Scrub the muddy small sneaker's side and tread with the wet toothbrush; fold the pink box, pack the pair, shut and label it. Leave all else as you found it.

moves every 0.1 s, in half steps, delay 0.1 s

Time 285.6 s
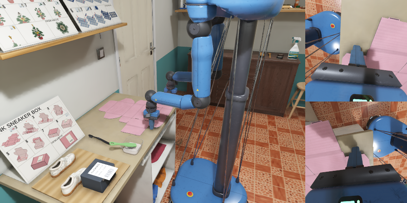C527 R528700628501600503592500461000e602628599 L491699540499600497408500540000e558628499

hold
R494498485 L506498515
R494496485 L506494515
R494496485
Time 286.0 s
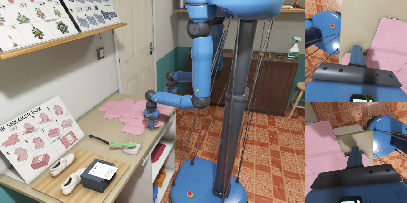C527 R528699627500600502592500461000e602628599 L492699541500600498408500540000e558628499

R498498496
hold
hold
hold
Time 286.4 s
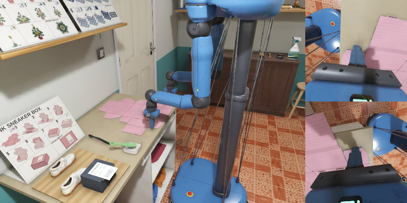C527 R528699626500600500592500461000e602628599 L492699542500600500408500540000e558628499

hold
R497498497500518500510 L500498506500482500510
R495498493498536501525 L502498510502464499525
R494498492498550501500 L505498513502448499500
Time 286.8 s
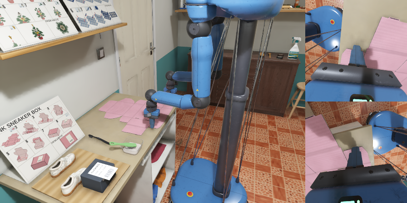C527 R527699625500600500588500452000e602628600 L492698543500600500405500531000e558628499

R492496490497560499533 L506498515502436499540
R491496489496564500500 L505496517504434498500
R491496489496566500519 L505496517503434497540
R491496489497566499500 L507496517503432497528
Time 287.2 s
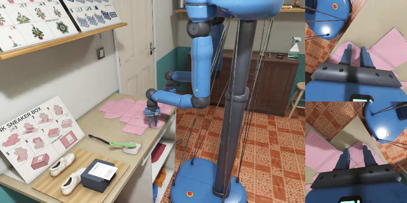C527 R525698623499600497557498418047e601628600 L493698547501600502401501484035e557628499

R491496489497564499517 L507498517503432497529
R491496489496564500500 L507498517503432497500
R491496489496566500517 L505496517500432496517
R492496490495566498500 L505496517500432496500
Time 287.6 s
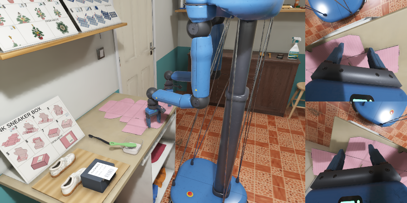C527 R523697621498600496510496401078e600628600 L495697550501600505423504436078e557628499

R492498490495562498509 L507498517502434495509
R494498492497550497500 L505498513502448495500
R497498493497536499500 L504498509501462497500
R498504494499520498500 L502504506502480499500
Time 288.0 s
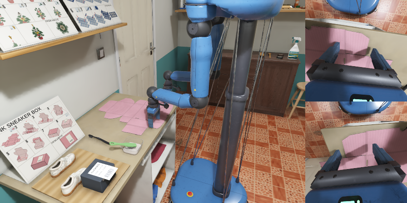C527 R522697619497600494468493405094e600628601 L496697554503600506458507409094e555628500

R499512498 L501512502500494500500
R499520498 L500520500
R498524496 L502524504
R497516493 L503516507
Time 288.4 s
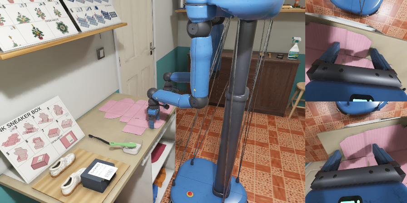C527 R521700618498600494463493407094e599628601 L496700554502600506464507407094e555628500

R494504492 L504504509
R495502489 L505502513
R495502487496498502500 L504502514504500498500
R495502489 L503502512
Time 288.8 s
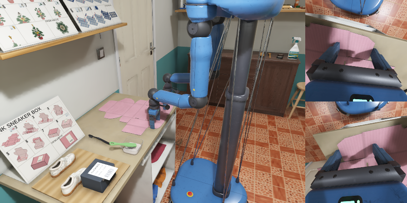C527 R521701616498600495463494407094e598628601 L497701556502600505463506407094e554628500

R495502487494500502500 L503502512506500498500
hold
hold
R495502487498500501500 L503502512502502499500
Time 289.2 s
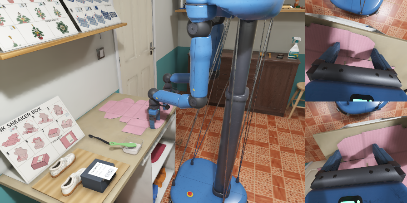C527 R521701616498600495463495407094e598628601 L497701556502600505464505407094e554628501

R495502487502500499500 L503502512498502501500
R495500487500498500500 L504500514500500500500
R493500488498498501500 L504500514500500500500
R493500488500500500500 L504500514500500500500
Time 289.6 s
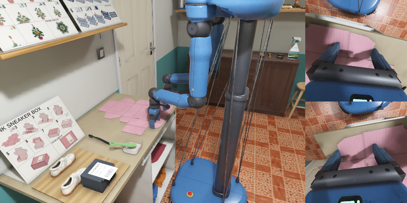C527 R521701616500600499463499407094e598628601 L497701556500600500463500407094e553628501

R493500488500500500500 L504500514500500500500
R493500488500500500500 L504502514500500500500
R493502488500500500500 L504502514500500500500
R493502488500500500500 L504502514500500500500
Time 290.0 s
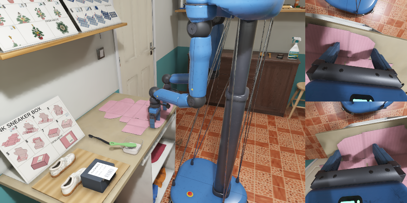C527 R521701616501600503463504407094e598628602 L497701556499600497463496407094e552628502

R493502488500500500500 L504502514500500500500
R493502488500500500500 L504502514500500500500
R495502487500500500500 L504502514500500500500
R495502487500500500500 L504502514500500500500
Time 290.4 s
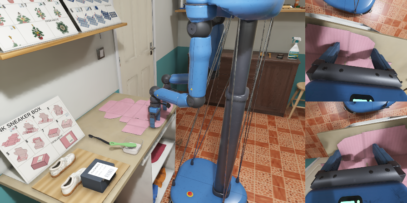C527 R521700616503600507463507408094e597628602 L497700556497600493463493407094e552628502

R493504488500500500500 L504502514498500501500
R493504488500500500500
R493504488500500500500 L504504514500500500500
R493502488500500500500 L504502514500500500500
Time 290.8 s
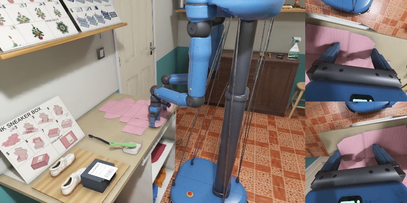C527 R521700616504599510463511408094e596628602 L497700556496599490463489408094e551628503

R495502487502500499500 L504502514498500501500
R495502487504500498500 L504502514496500502500
R493500488504500498500 L504500514494500502500
R493500488506500498500 L504500514494500502500
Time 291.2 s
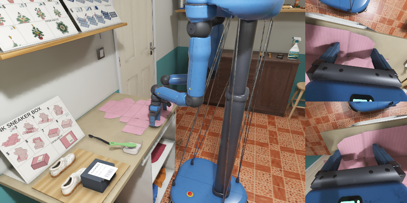C527 R521699616506599515463516409094e596628602 L497699556494599485464484408094e550628504

R493500488506500498500 L504500514494500502500
R493502488502500499500 L504502514496500502500
hold
hold
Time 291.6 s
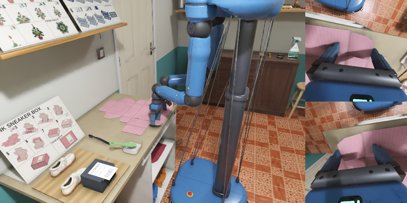C527 R520698616508597521463523410094e594628602 L497698557491597479464477410094e549628506

R495494487487498505500 L504494514513500495500
R493480483478498509494 L505480517524500490494
R492470482469500513500 L506468519531500487500
R492464482462500514478 L506464519536500487478
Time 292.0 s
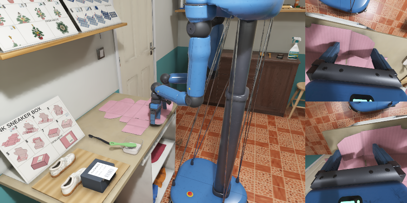C527 R520695614505599512463513408094e596628602 L497695558495599488463487408094e550628504

R494464485462500514500 L504464516538500486500
R492472482461500516476 L506470515539500484462
R489482479463498516500 L508482525539500484500
R487496469464498513481 L512496534535500485475
